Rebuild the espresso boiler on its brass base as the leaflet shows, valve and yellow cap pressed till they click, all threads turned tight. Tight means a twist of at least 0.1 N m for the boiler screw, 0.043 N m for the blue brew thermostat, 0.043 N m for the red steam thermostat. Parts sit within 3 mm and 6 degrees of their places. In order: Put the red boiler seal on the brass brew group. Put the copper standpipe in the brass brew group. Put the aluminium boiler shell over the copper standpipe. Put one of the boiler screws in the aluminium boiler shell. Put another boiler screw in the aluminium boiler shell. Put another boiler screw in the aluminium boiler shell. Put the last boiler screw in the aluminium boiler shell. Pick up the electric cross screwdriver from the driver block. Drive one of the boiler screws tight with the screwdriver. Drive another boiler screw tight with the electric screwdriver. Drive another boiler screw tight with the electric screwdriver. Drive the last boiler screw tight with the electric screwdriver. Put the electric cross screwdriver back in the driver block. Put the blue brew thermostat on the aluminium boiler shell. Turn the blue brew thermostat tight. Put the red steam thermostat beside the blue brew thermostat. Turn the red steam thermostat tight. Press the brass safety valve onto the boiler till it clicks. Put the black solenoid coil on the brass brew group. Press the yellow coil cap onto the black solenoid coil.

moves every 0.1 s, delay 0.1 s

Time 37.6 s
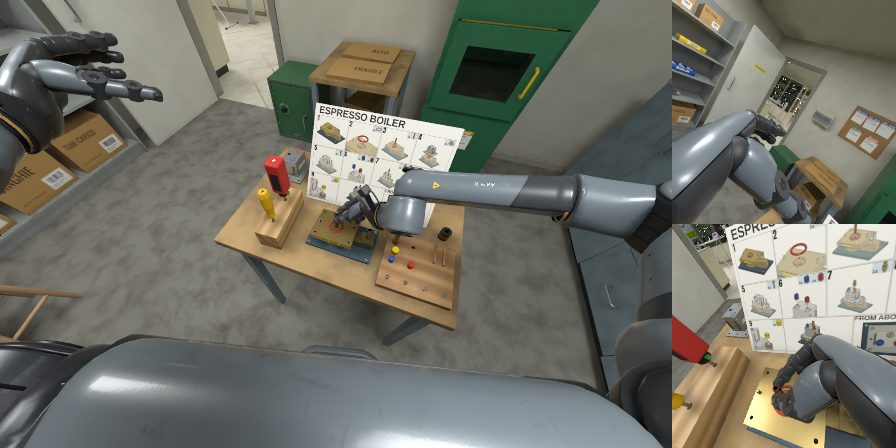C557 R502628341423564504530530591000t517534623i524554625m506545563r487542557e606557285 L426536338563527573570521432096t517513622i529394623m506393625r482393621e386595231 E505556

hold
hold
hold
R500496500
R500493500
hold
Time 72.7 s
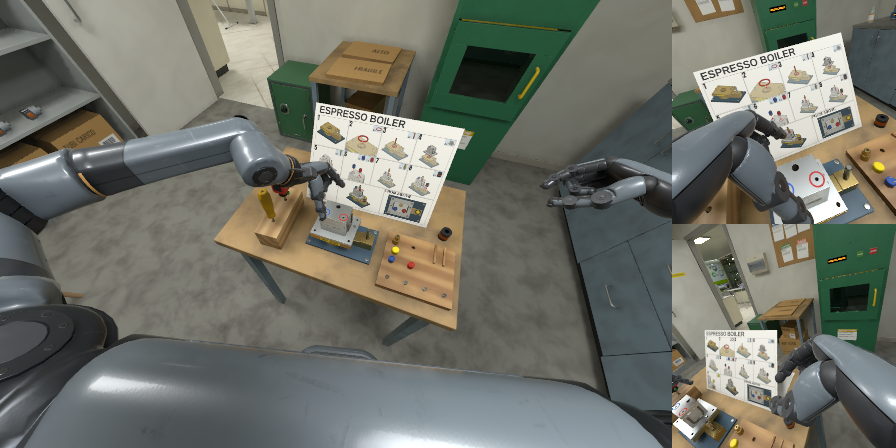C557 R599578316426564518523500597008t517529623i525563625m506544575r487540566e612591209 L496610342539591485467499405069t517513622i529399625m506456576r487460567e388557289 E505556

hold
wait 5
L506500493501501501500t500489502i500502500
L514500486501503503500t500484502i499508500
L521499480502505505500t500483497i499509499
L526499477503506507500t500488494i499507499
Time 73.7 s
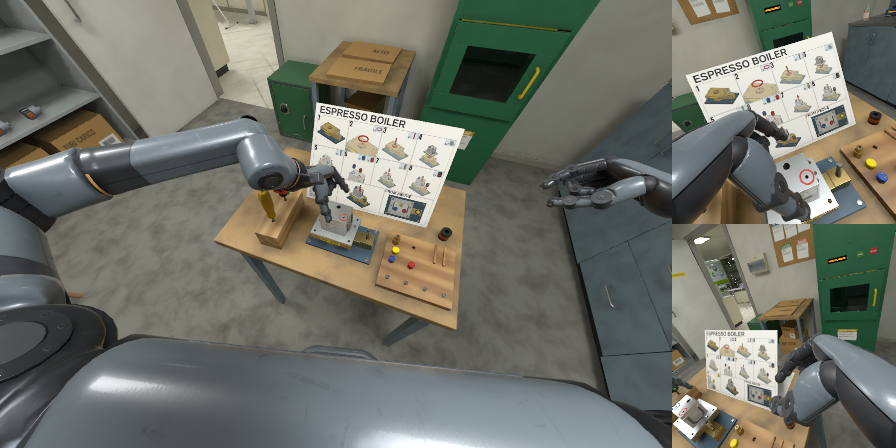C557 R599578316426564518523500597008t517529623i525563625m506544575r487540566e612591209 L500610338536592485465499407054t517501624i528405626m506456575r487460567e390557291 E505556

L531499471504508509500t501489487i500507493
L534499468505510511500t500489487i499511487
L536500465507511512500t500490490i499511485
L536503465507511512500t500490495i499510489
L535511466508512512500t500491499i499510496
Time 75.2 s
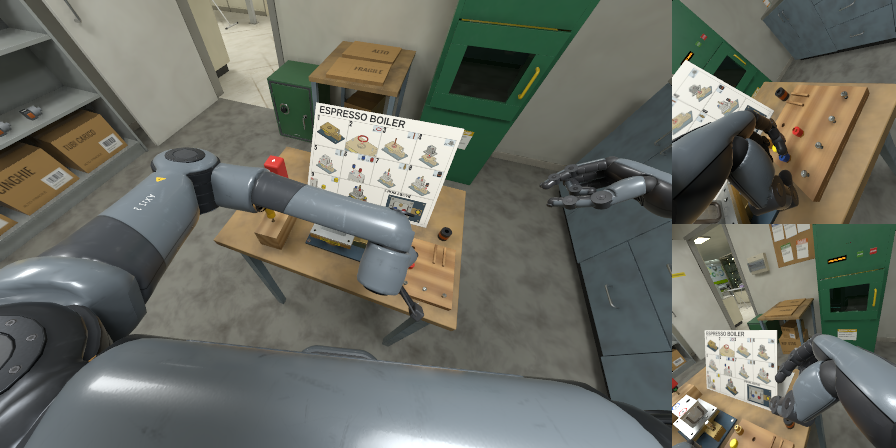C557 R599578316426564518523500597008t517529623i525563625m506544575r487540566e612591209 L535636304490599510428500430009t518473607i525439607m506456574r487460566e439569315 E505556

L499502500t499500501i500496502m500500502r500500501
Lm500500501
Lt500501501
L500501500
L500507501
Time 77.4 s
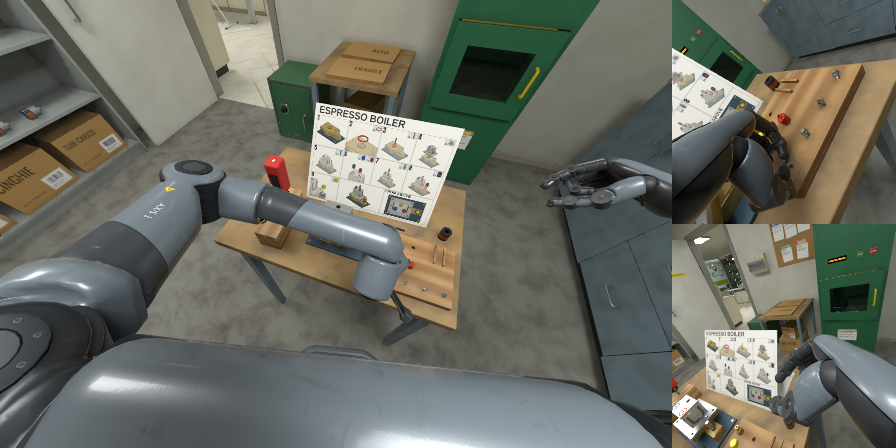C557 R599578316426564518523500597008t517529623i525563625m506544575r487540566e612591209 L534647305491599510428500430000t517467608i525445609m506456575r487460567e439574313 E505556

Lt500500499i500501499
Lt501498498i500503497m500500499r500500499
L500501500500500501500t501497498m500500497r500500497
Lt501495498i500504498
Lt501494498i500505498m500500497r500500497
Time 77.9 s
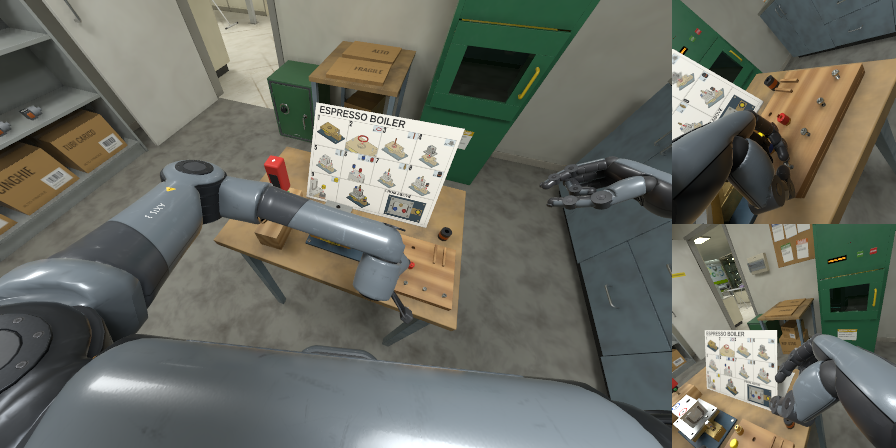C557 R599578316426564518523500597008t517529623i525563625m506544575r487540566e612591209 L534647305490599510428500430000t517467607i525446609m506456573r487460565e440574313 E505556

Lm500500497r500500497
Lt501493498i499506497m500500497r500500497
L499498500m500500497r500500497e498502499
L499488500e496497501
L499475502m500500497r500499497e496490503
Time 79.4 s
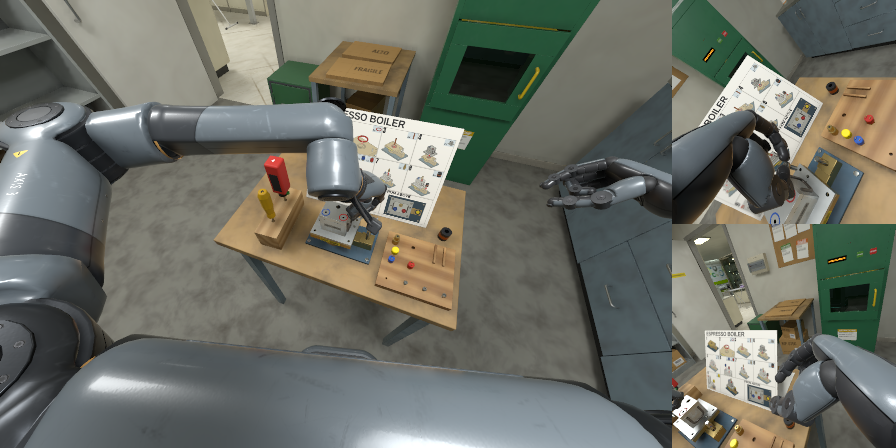C557 R599578316425564518523500597008t517529623i525563625m506544575r487540566e612591209 L513605330490599510430500428000t517466608i525446609m506455564r486457557e413549310 E505556

L459500546500498500500
L460502545
L463512543500499500500
L468524537500499500500
L480536522
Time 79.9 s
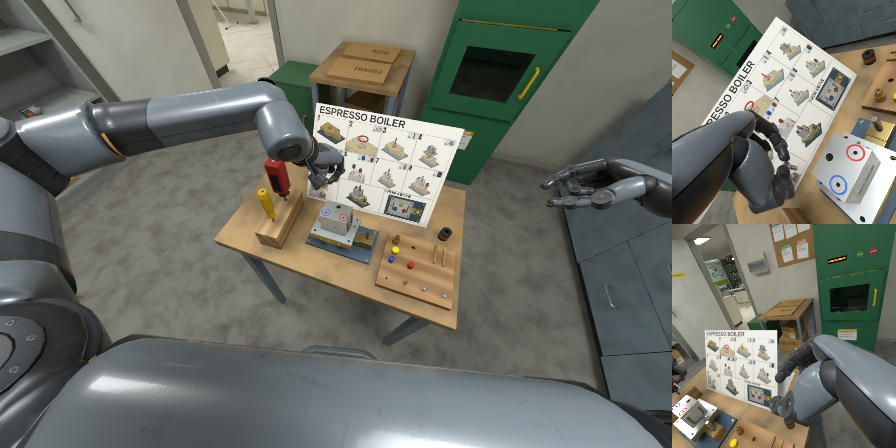C557 R599578316426564518523500597008t517529623i525563625m506544575r487540566e612591209 L491608354490599509432500427000t517466608i525446609m506455563r486457557e398547300 E505556

L493543507500499500500
L502541498
L505533495501499500500
L507524494
L506515495t502494497i500505497
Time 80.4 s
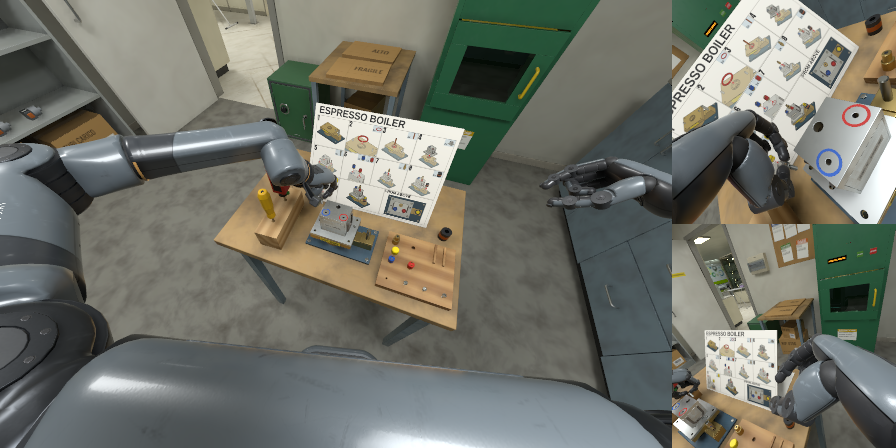C557 R599578316426564518523500597008t517529623i525563625m506544575r487540566e612591209 L489628356490599509433500426000t517466608i525446609m506455563r486457557e398556300 E505556

L503508497t502496498i500503498
Lm500500502r500500501
Lr500501502
Li500503499m500501503
L500500500r500501502
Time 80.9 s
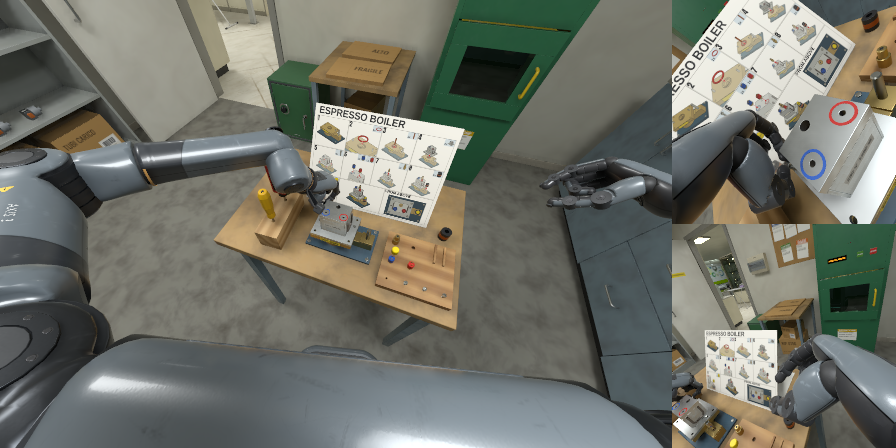C557 R599578316426564518523500597008t517529623i525563625m506544575r487540566e612591209 L490631355490599509433500426000t517466608i525446609m506455565r487458558e400558301 E505556

L501502500
L502504500
L502505500
L501504500
L500502500i500504498
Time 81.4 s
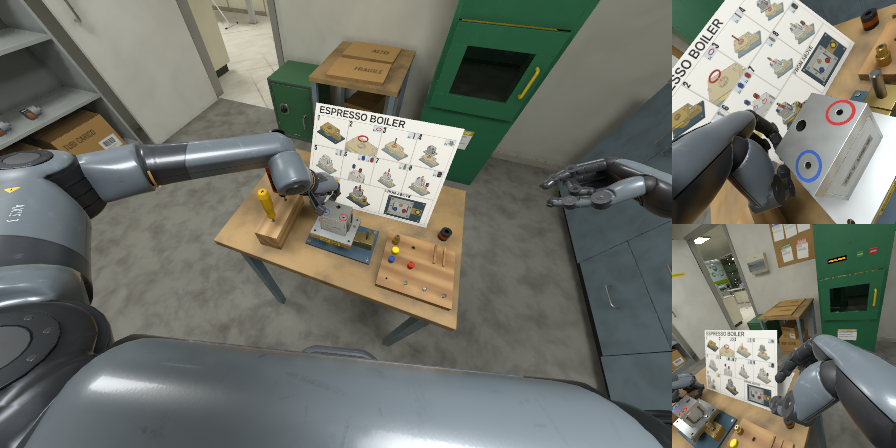C557 R599578316426564518523500597008t517529623i525563625m506544575r487540566e612591209 L491633355490599509433500426000t517466608i525446610m506456567r487459559e400559301 E505556

L500501500
L500502500
hold
L499501500m500499499r500499499
L499501500i500504497
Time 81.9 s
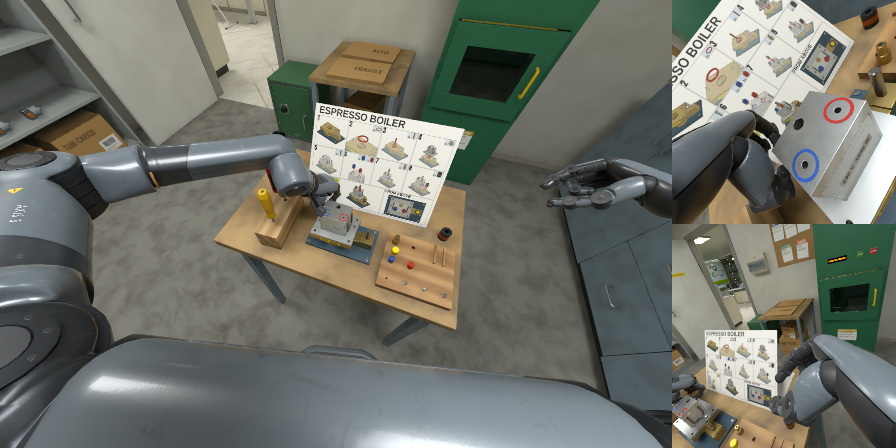C557 R599578316426564518523500597008t517529623i525563625m506544575r487540566e612591209 L491634356490599509433500426000t517466608i525446610m506456567r487459559e400560301 E505556

L500503499
L500505499m500500499r500500499
L500505500t501495498
L500505500
L500504500
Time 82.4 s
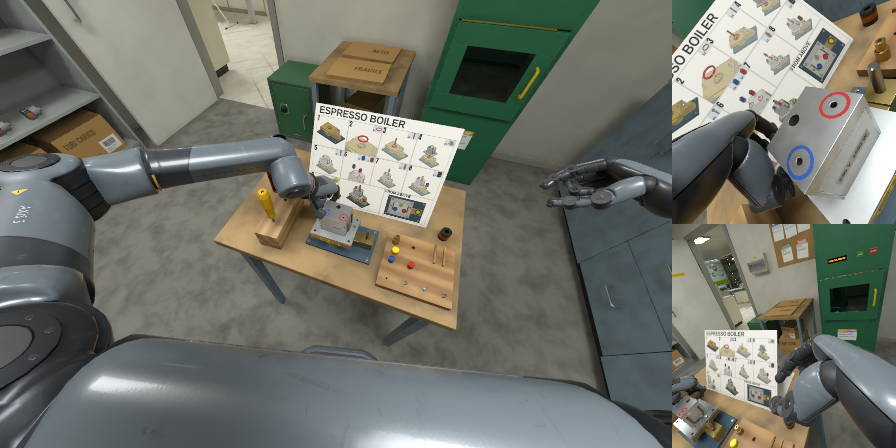C557 R599578316426564518523500597008t517529623i525563625m506544575r487540566e612591209 L491636356490599509433500426000t517466608i525446609m506455565r487458558e401561301 E505556

L500502500
hold
hold
Lt501497498i500503498
Lt500499500i500501500
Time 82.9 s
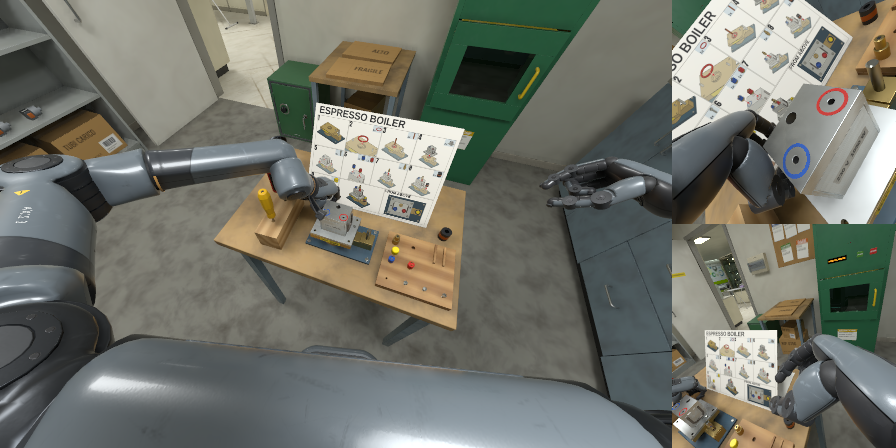C557 R599578316426564518523500597008t517529623i525563625m506544575r487540566e612591209 L491637356490599509433500426000t517466608i525446609m506455565r487458558e401561301 E505556

Lt500501500i500499500
Lt500502500i500498500
Lt500503500i500497500
Lt500504500i500494500m500500502r500500501
Lt500504500i501493500m500501505r500501505
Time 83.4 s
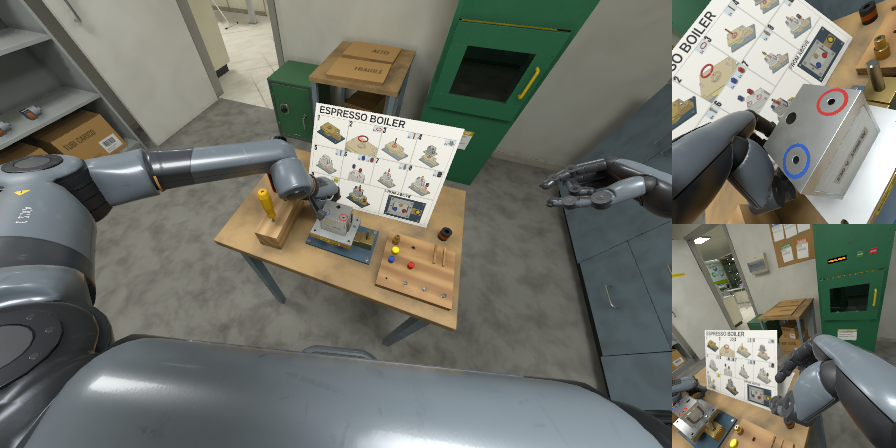C557 R599578316426564518523500597008t517529623i525563625m506544575r487540566e612591209 L491637356490599509433500426003t517468608i525444609m506455565r487458558e401561301 E505556

Lt500501500m500500506r500502506
Lm500500506r500501506
Lm500500505r500501504
Lr500500503
hold
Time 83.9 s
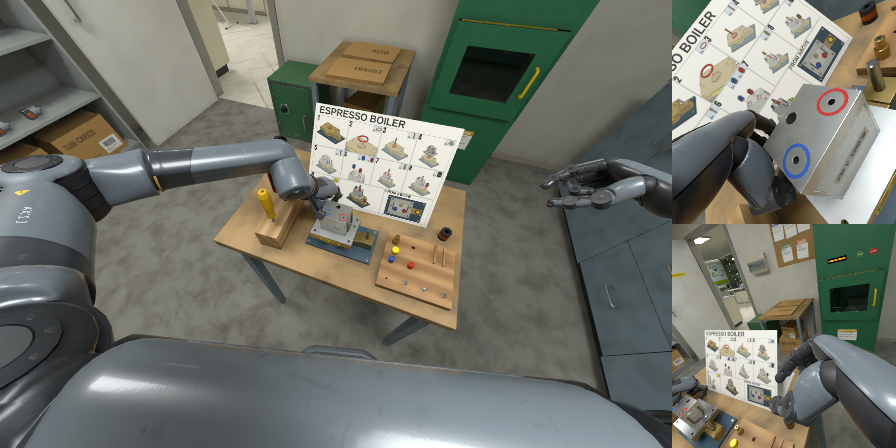C557 R599578316426564518523500597008t517529623i525563625m506544575r487540566e612591209 L491637356490599509433500426007t517470608i525437609m506456573r487460565e401561301 E505556

Lm500500501
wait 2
L496488501t500502500i500498500
L493474501
L494460501500495500500
L499454497499490499500
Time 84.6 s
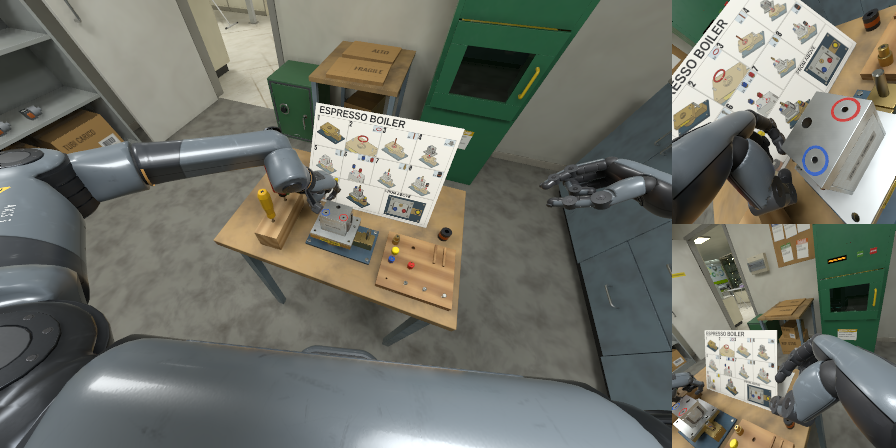C557 R599578316426564518523500597008t517529623i525563625m506544575r487540566e612591209 L489629356490599509434500425009t517472608i526436609m506456575r487460567e399558300 E505556

L516463482498486499500
L532477468498482499500
L542489460499480499500
L544496457499479499500
L544500456499477498500
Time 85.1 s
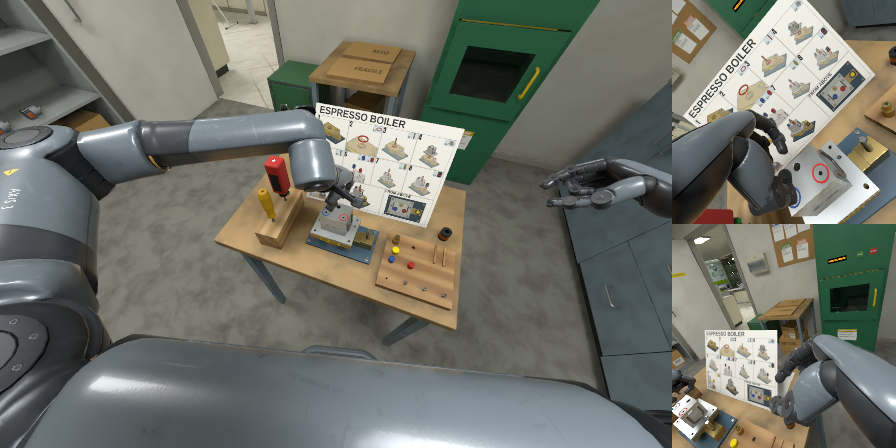C557 R599578316426564518523500597008t517529623i525563625m506544575r487540566e612591209 L503615341491600504460500408010t517472608i526435609m506456575r487460567e406554306 E505556

L544501456500477498500
L544502455500477498500
L544504455500477498500e573499514
L543511457500479498500e576484508
L541519459500480498500e576482499
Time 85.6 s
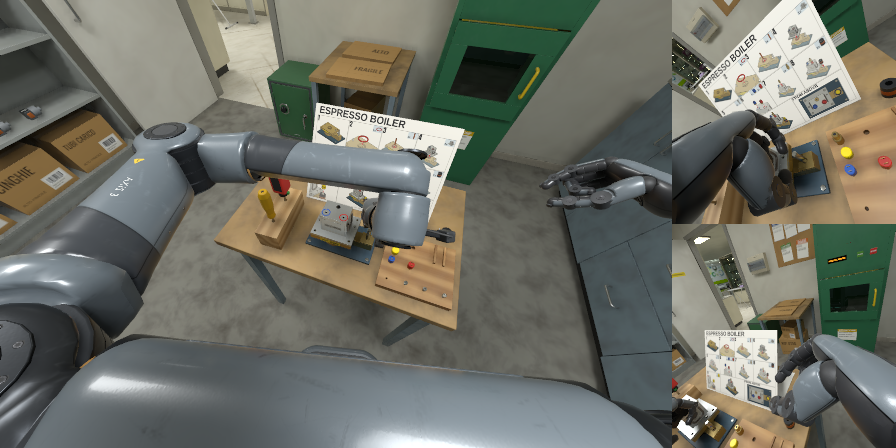C557 R599578316426565518523500597008t517529623i525563625m506544575r487540566e612591209 L527616317496600500503500400010t517472608i526435609m506456575r487460567e440559317 E505556

L535526464500482498500e568488491
L528530471500485498500e555494487
L520529479500489498500e540505486
L514526485500493499500e525516488
L508522491500496499500e513516492
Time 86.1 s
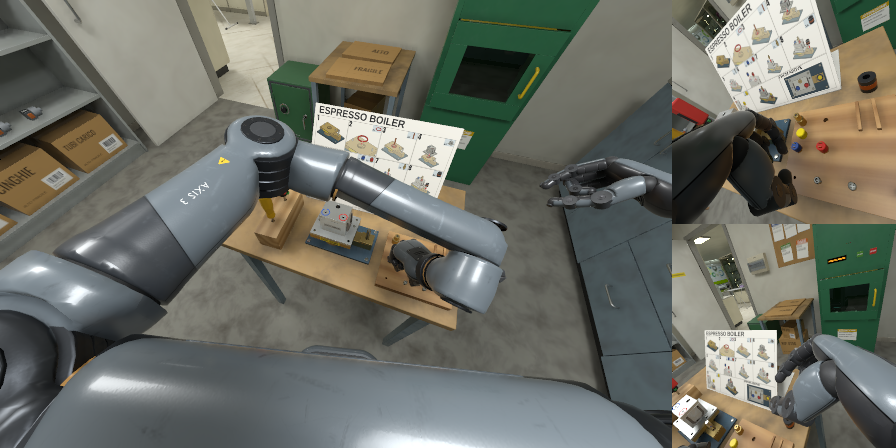C557 R599578316426564518523500597008t517529623i525563625m506544575r487540566e612591209 L543631301499600500531500405010t517472608i526435609m506456575r487460567e473555312 E505556

L503517496
L500510499
hold
hold
hold
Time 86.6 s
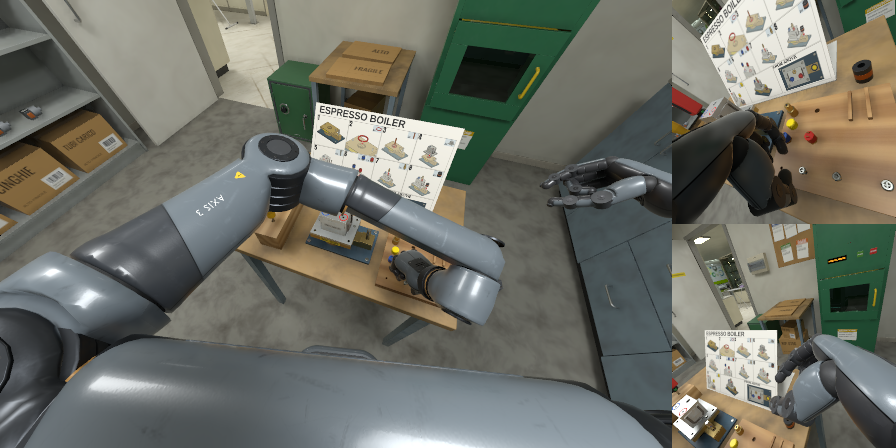C557 R599578316426564518523500597008t517529623i525563625m506544575r487540566e612591209 L544637299500600500533500406010t517472608i526435609m506456575r487460567e477560310 E505556

L501506501
L502514502
L501518502
L501518501
L500515501
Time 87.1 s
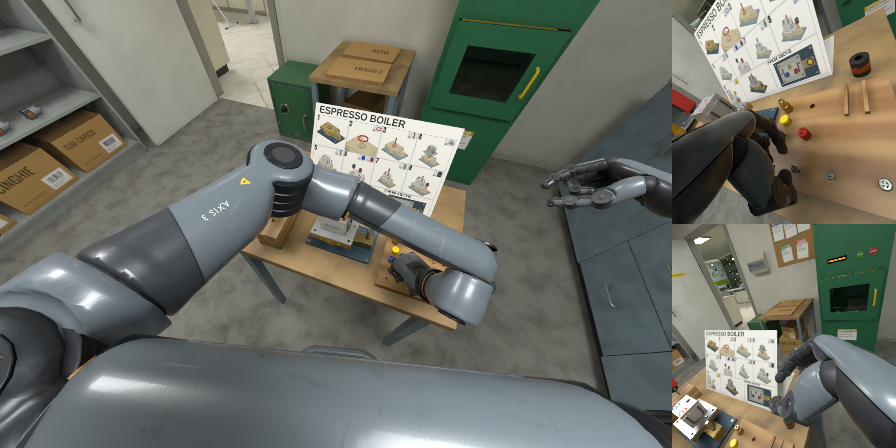C557 R599578316426564518523500597008t517529623i525563625m506544575r487540566e612591209 L545644300500600500533500406010t517472608i526435609m506456575r487460567e478562309 E505556

L500511500
L500506499
hold
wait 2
Lt500495500i499505500
hold
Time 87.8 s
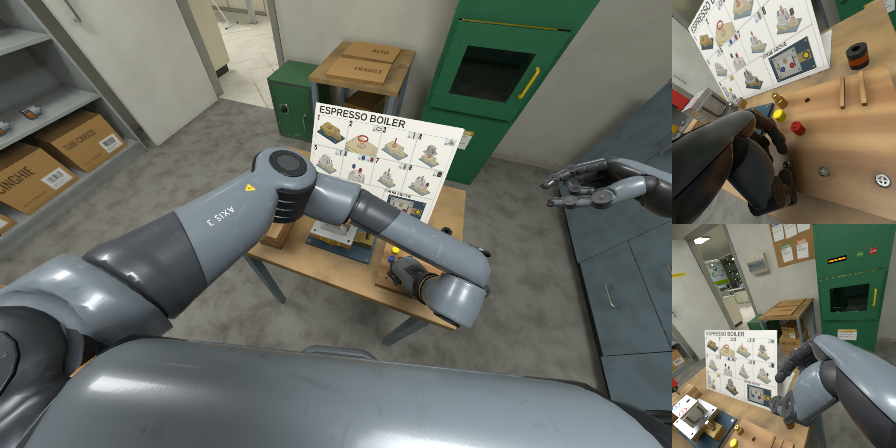C557 R599578316426564518523500597008t517529623i525563625m506544575r487540566e612591209 L545648300500600500533500405010t517472608i526435609m506456575r487460567e479565308 E505556

Li499506500
Li499506500
Li499506500
Lt500498500i499506500
Lt500497500i500506499
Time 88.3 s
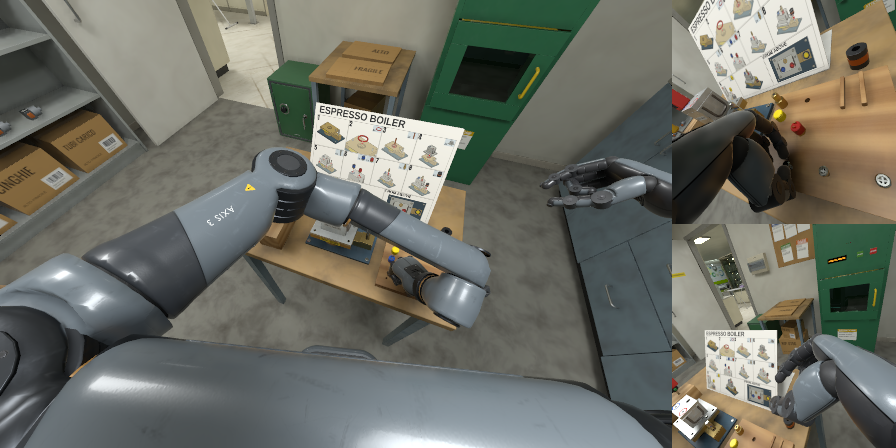C557 R599578316426564518523500597008t517529623i525563625m506544575r487540566e612591209 L545648300500600500533500405000t517467608i525444610m506456575r487460567e479565308 E505556

Lt500500499i500502498
Lt501497498i500503497m500500499r500500499
Li500503497m500500497r500500497
Lt501494498i500505498
Lm500500497r500500497
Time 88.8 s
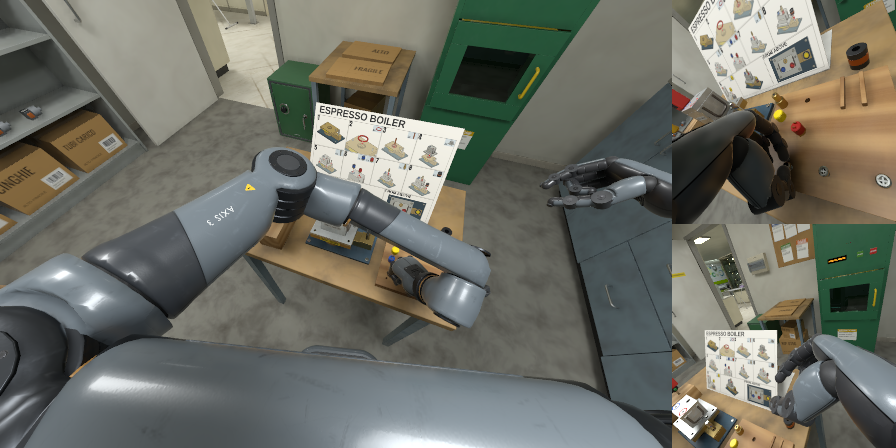C557 R599578316426564518523500597008t517529623i525563625m506544575r487540566e612591209 L545647300500600500533500405000t517467608i525446609m506456574r487460565e479564308 E505556

Lt501493497i500506497m500500497r500500497
Lm500500497r500500497
Lm500500497r500500497
L500493500
L500481500m500500497r500499497
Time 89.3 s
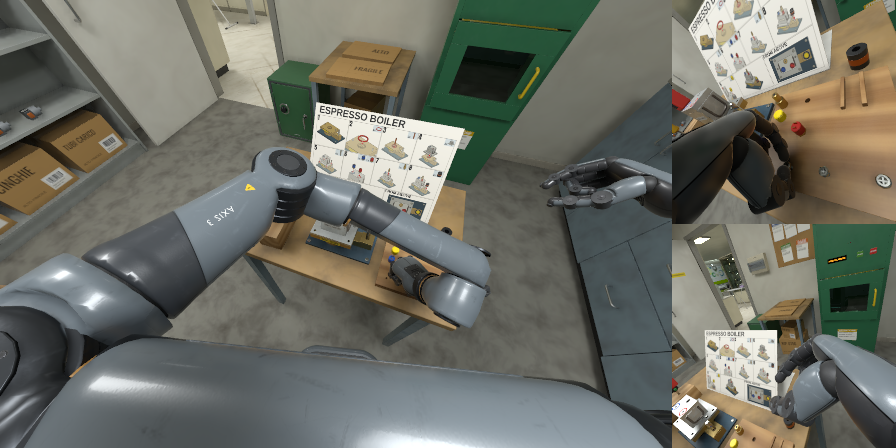C557 R599578316426564518523500597008t517529623i525563625m506544575r487540566e612591209 L545647300500600500533500405000t517467608i524447609m506456569r487460561e479564308 E505556

L500467501
L499455501
L491450503500499500500m500500497r500499498e491463509
L478452506500498500500e484452510
L463464510500497500500e469455512
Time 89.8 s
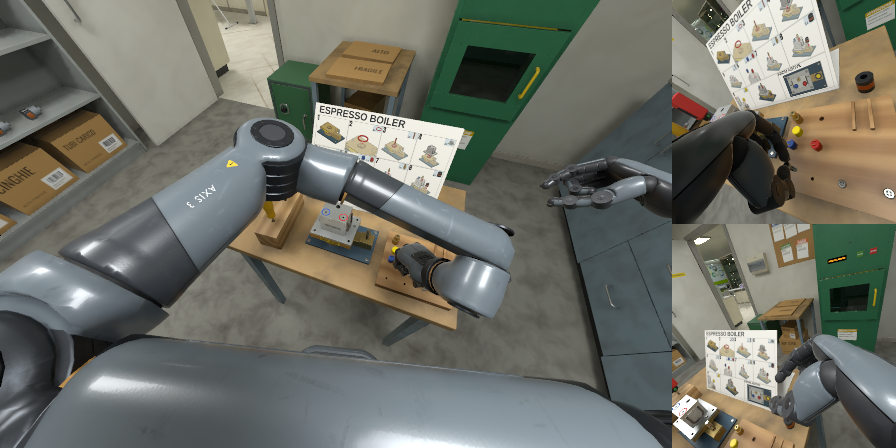C557 R599578316425564518523500597008t517529623i525563625m506544575r487540566e612591209 L543628301500600500533500406000t517467608i524447609m506456566r487458557e475552311 E505556

L449482514500497500500e461463510
L441495516499497501500e452475509
L438499517499496501500e444484507
L437501517500496501500
L439501517500497501500
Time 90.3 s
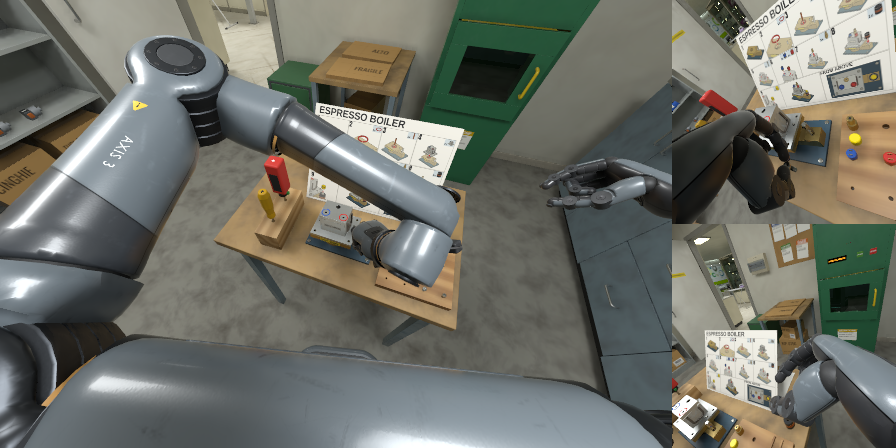C557 R599578316425564518523500597008t517529623i525563625m506544575r487540566e612592209 L516618308501600500538500408000t517467608i524447609m506456564r486458556e452535317 E505556

L441503521500497501500
L446506529500497500500
L456509536499497500500
L467512541
L479516539500498501500
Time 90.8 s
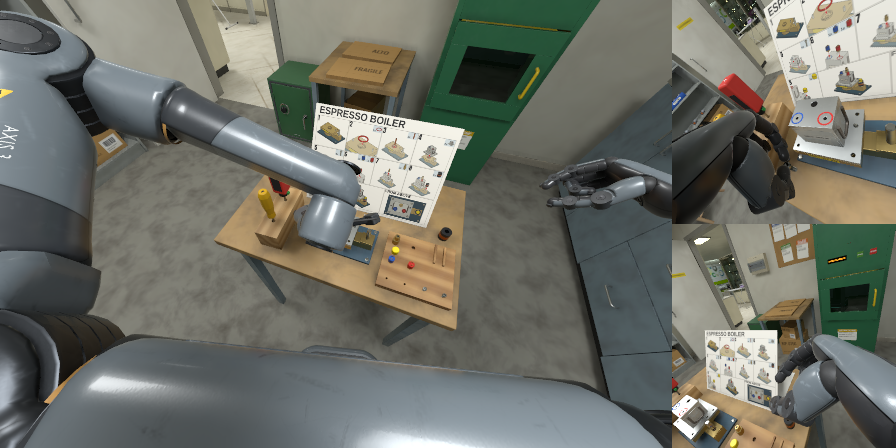C557 R599578316426564518523500597008t517529623i525563625m506544575r487540566e612592209 L487621322501600500543499410000t517467608i524447609m506456564r486458556e421530312 E505556

L490519531
L499519520
L505516509
L505511501
L503505500
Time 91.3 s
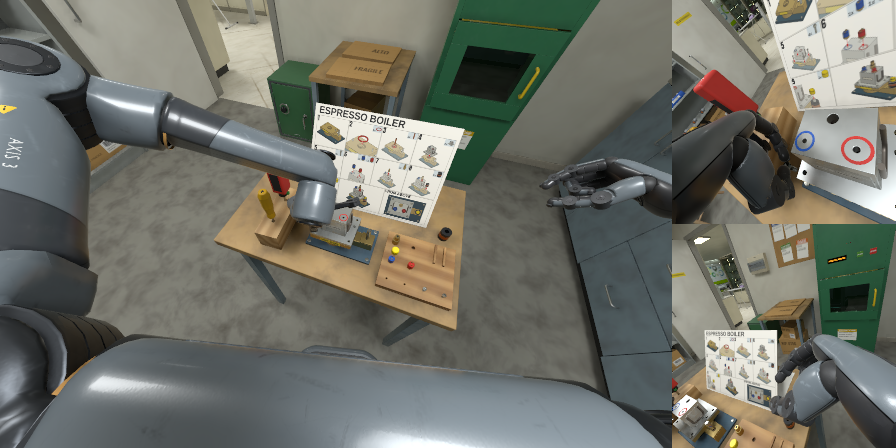C557 R599578316426564518523500597008t517529623i525563625m506544575r487540566e612591209 L482630336500600499545499411000t517467608i524447609m506456564r486458556e418534311 E505556

hold
hold
hold
L500501500499500501500
L501502501495500502500
L501503501495500502500
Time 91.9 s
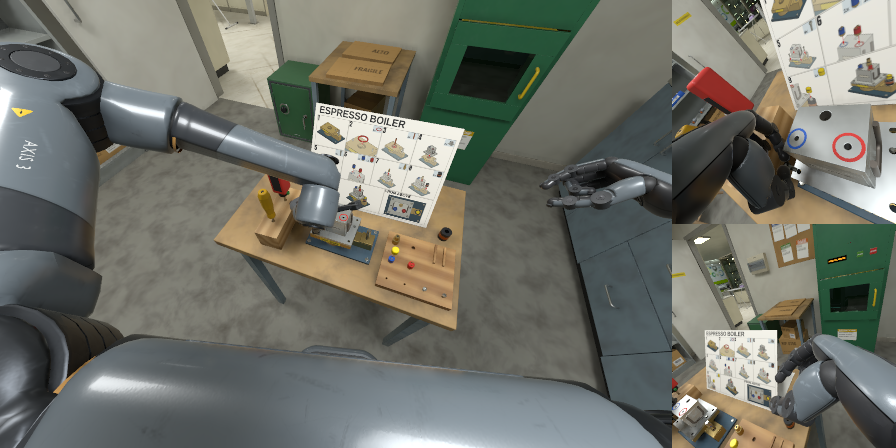C557 R599578316426564518523500597008t517529623i525563625m506544575r487540566e612591209 L483632337500600499545499411000t517467608i524447609m506456564r486458556e420535312 E505556

L501503500497500501500
L500503500
L500502500
hold
L500501500
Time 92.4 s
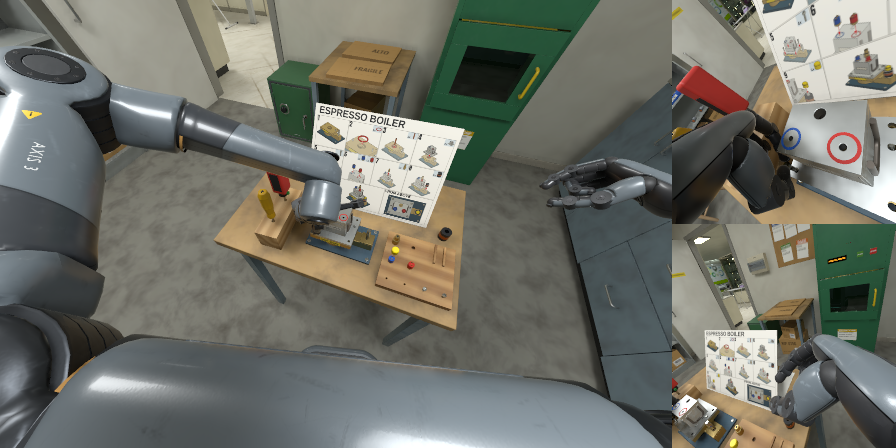C557 R599578316426564518523500597008t517529623i525563625m506544575r487540566e612591209 L483633337498600494545496411000t517467608i524447609m506456564r486458556e421536313 E505556

L500502500
L500502500
L500502500
L500504500
L499506500
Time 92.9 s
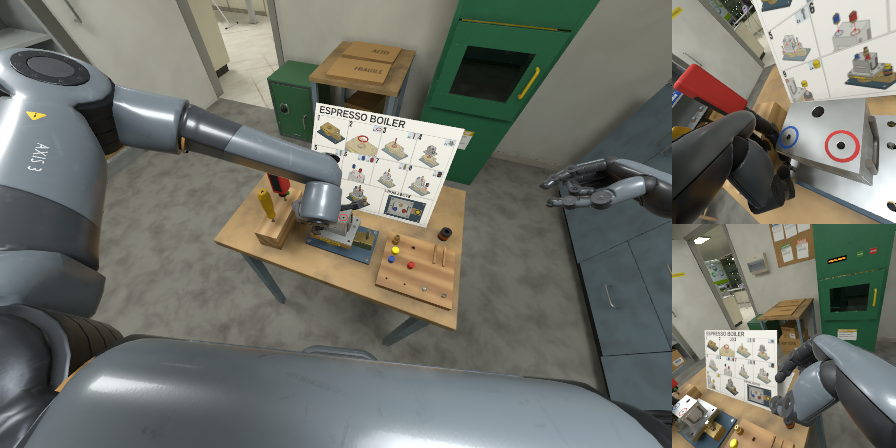C557 R599578316426564518523500597008t517529623i525563625m506544575r487540566e612591209 L483634337498600494545496411000t517467608i524447609m506456564r486458556e421537313 E505556

L499506500
L500500500
hold
hold
hold
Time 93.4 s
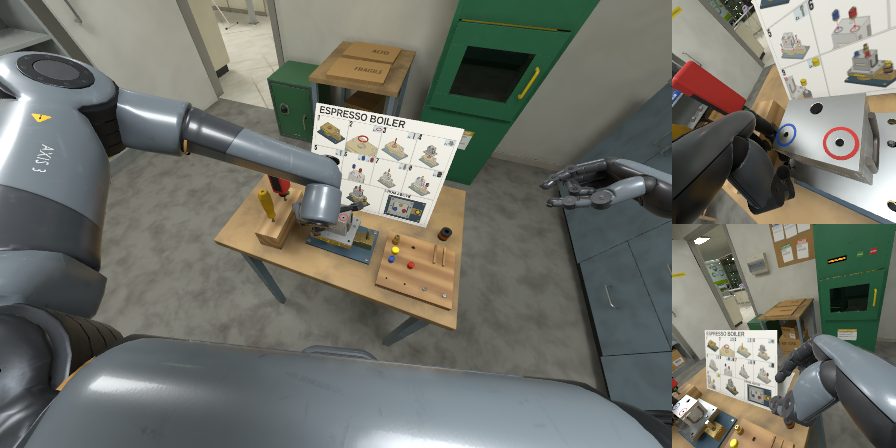C557 R599578316426564518523500597008t517529623i525563625m506544575r487540566e612592209 L483635337498600494545496411000t517467607i525446609m506456564r486458556e421538313 E505556

hold
hold
hold
L500499500
L500497500
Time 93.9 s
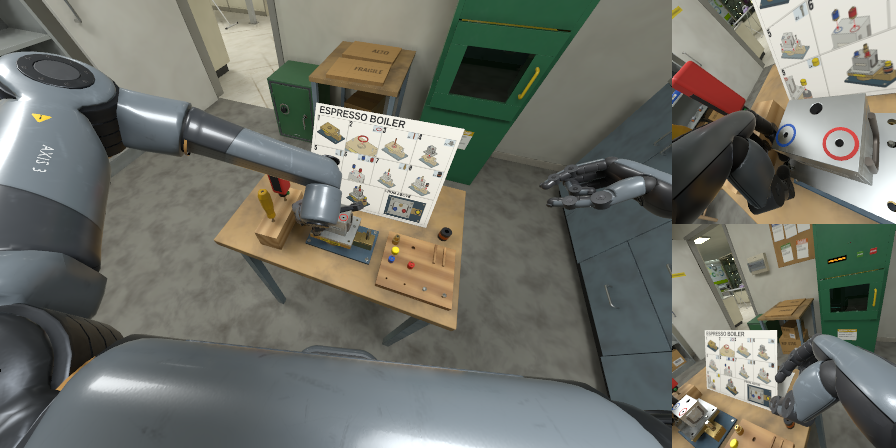C557 R599578316426564518523500597008t517529623i525563625m506544575r487540566e612591209 L483635337498600494545496411000t517467607i525446609m506456564r486458556e421538313 E505556

L500497499
L501499499
hold
L501502500
L500503500
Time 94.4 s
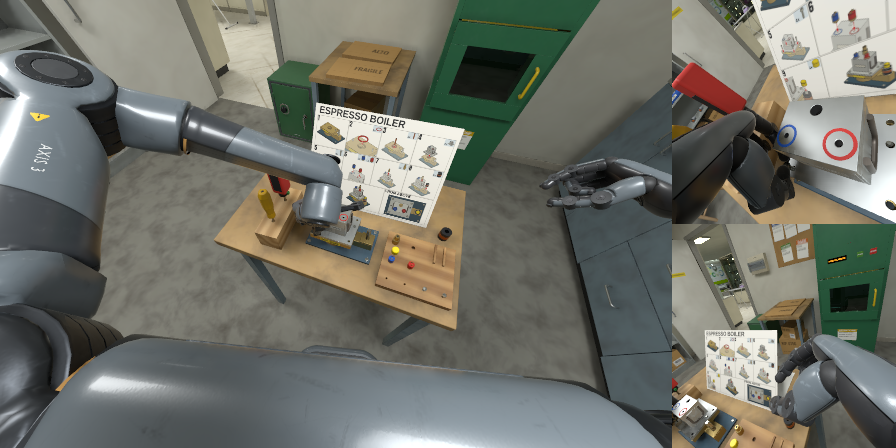C557 R599578316426564518523500597008t517529623i525563625m506544575r487540566e612591209 L483635337498600494545496411000t517467607i525446609m506456564r486458556e421537313 E505556

hold
L500501500
L500502500
L500503500
L500500500
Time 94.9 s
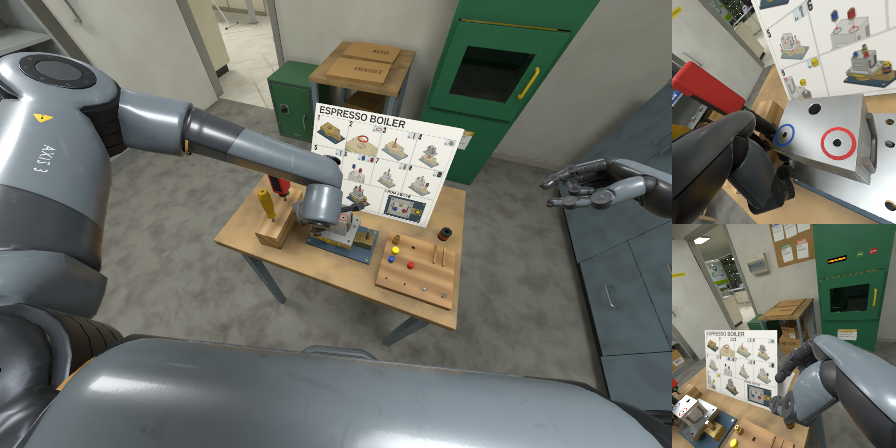C557 R599578316426564518523500597008t517529623i525563625m506544575r487540566e612592209 L483636337498600494545496411000t517467607i525446609m506456564r486458556e421538313 E505556

hold
hold
hold
hold
hold
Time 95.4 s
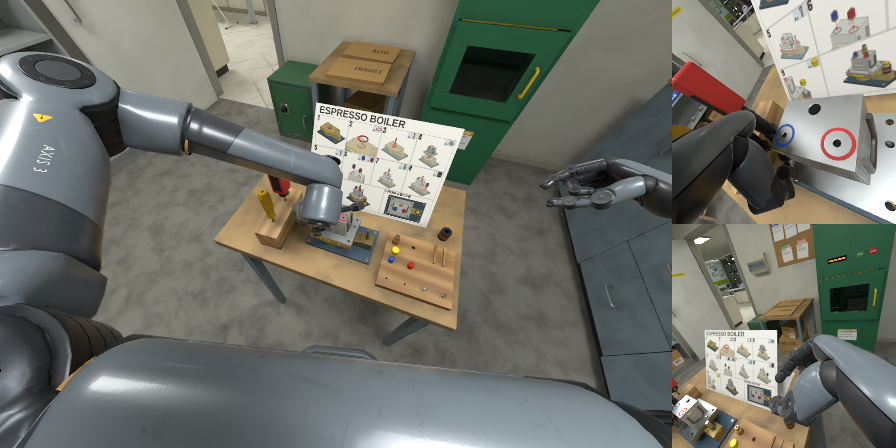C557 R599578316426564518523500597008t517529623i525563625m506544575r487540566e612592209 L483635337498600494545496411000t517467607i525446609m506456564r486458556e421538313 E505556

hold
L500499500
L500497500
L498497500
L497499500
L498501501
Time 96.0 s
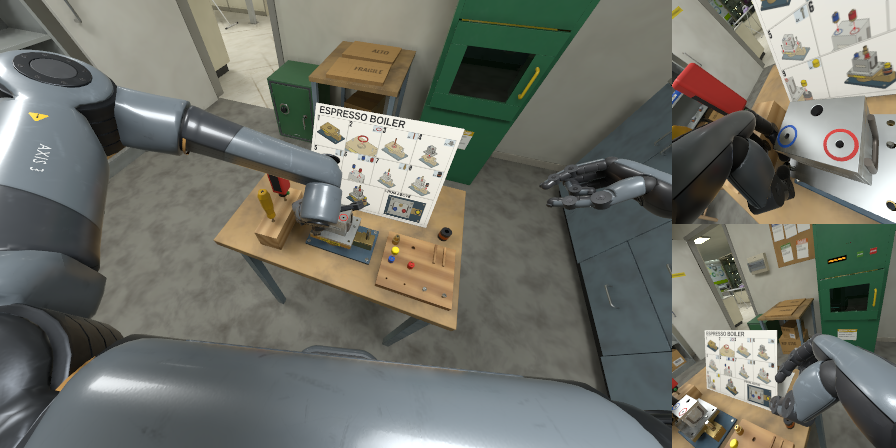C557 R599578316426564518523500597008t517529623i525563625m506544575r487540566e612591209 L483635337498600494545496411000t517467607i525446609m506456564r486458556e421537313 E505556

L499503501
L500503500
hold
L500501500
L500502500
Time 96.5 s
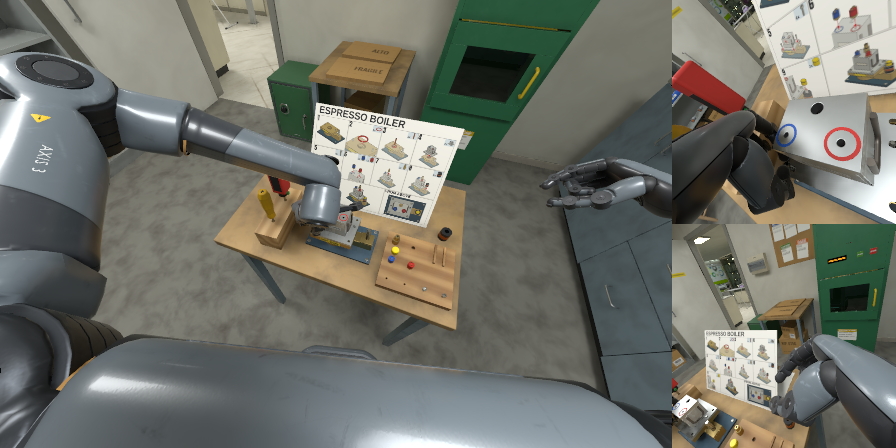C557 R599578316426564518523500597008t517529623i525563625m506544575r487540566e612591209 L483636337498600494545496411000t517467607i525446609m506456564r486458556e421538313 E505556

L500502500
L500503500
hold
hold
hold
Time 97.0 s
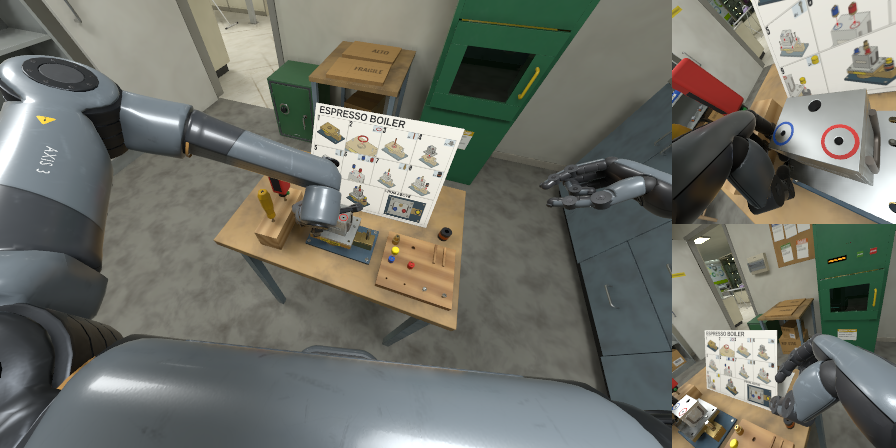C557 R599578316426564518523500597008t517529623i525563625m506544575r487540566e612591209 L483637337498600494545496411000t517467607i525446609m506456564r486458556e421539313 E505556

Lt501496499i500503498
Lt500500499i500501500
Lt500501500i500499500
Lt500502500i500498500
Lt500503500i500497500
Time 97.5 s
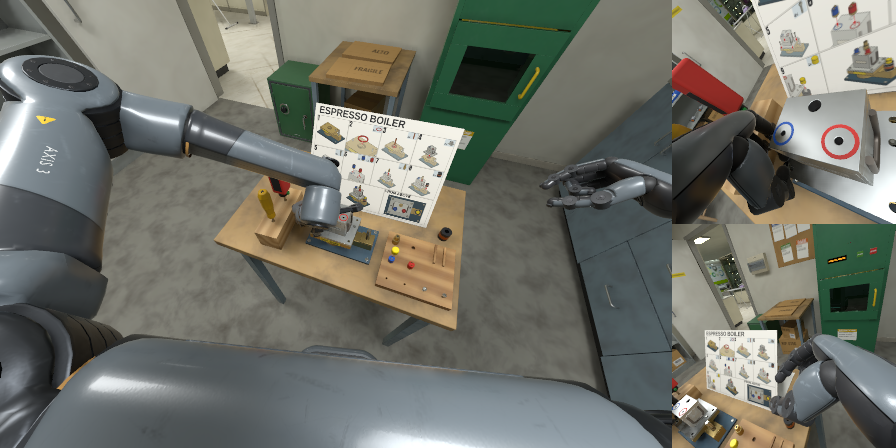C557 R599578316426564518523500597008t517529623i525563625m506544575r487540566e612591209 L483637337498600494545496411000t517467607i525446609m506456564r486458556e421539313 E505556

Lt500506500i501491500m500501504r500501504
Lt501503500m500501507r500501505
Lt501500500m500500509r500500506
Lr500501506
Lt500499500m500499504r500501505
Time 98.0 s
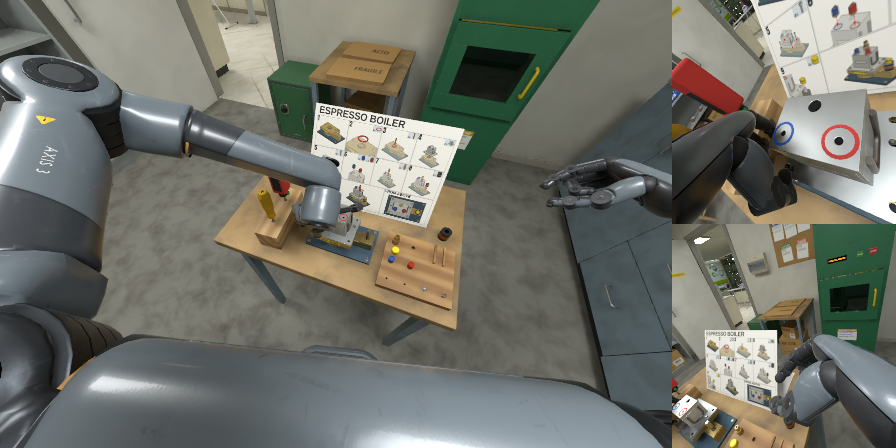C557 R599578316426564518523500597008t517529623i525563625m506544575r487540566e612591209 L483637337498600494545496411007t517471607i525437609m506457571r487459562e421539313 E505556

hold
Lm500500502r500500502
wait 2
Rt499499501i500502501
Rt499490502i501513502
Rt499476502i502527502
Rt500465499i503535499
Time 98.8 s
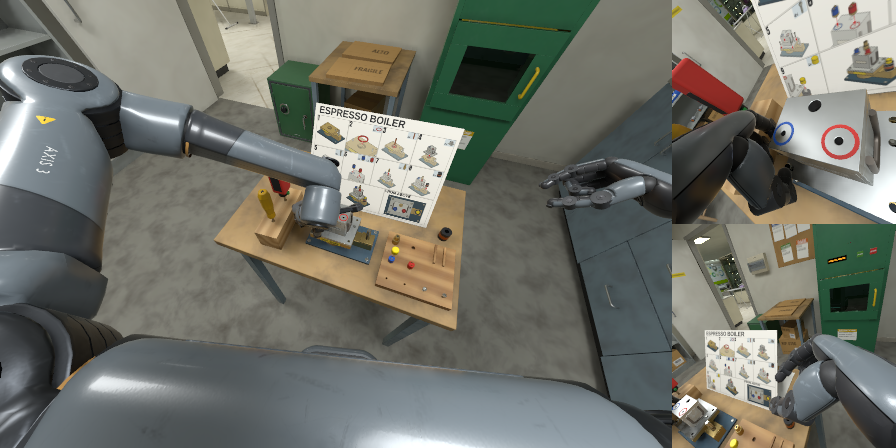C557 R599578316426564518523500597013t517526624i525567626m506544575r487540566e612591209 L483637337498600494545496411007t517470607i525437609m506456575r487460567e421539313 E505556

Rt501468497i503529497
hold
hold
hold
hold
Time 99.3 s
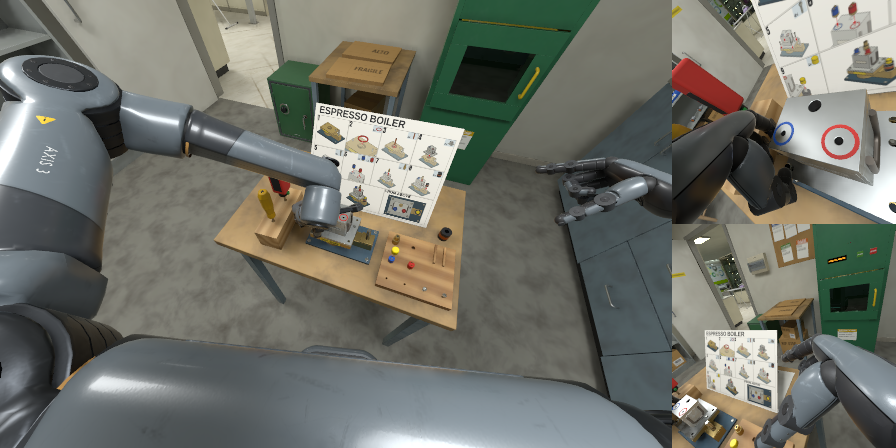C557 R599578316426564518523500597068t517489622i529603625m506544575r487540566e612591209 L483637337498600494545496411007t517470607i525437609m506456575r487460567e421539313 E505556

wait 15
R499500500
R496499502
R490498506499498501500
R483496509498497501500e505499513
R476495512497497501500e505499517
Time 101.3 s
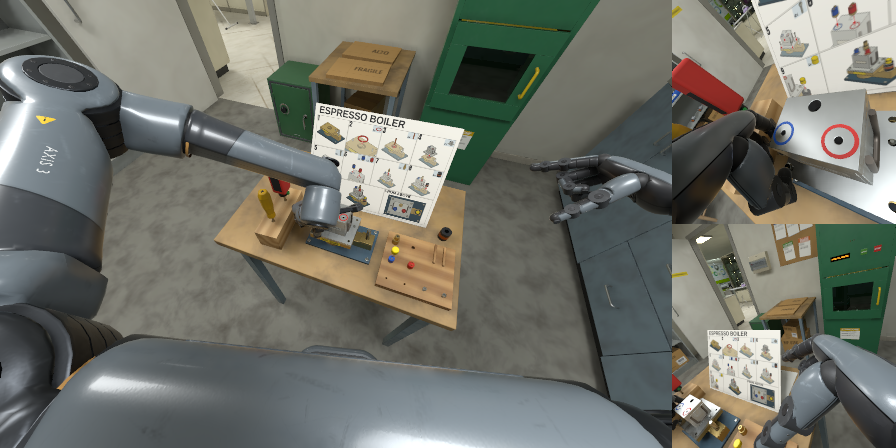C557 R596577318425564515521501598070t517488622i529603624m506544575r487540566e613591210 L483637337498600494545496411007t517470607i525437609m506456575r487460567e421539313 E505556

R469494514496496501500e507497521
R464492514495496500500e508495524
R459491514495496500500e508493528
R455491514494496499500e509490531
R453491512493496498500e509487533
